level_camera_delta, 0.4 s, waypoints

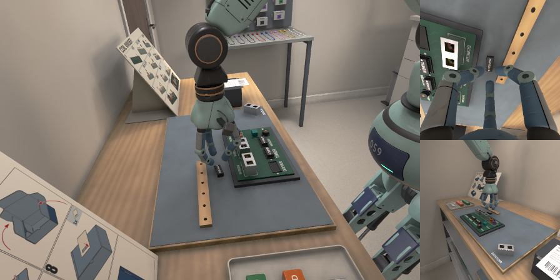R -19 354 506, 0 100 0, -98 0 18, 25, tips 0 -20 147, 18 10 146, -18 10 146. Base. Camera 417, -5 52 85, 100 9 0

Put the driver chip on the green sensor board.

R501535501500512500501t500500500i500500500m500500500 B500500500
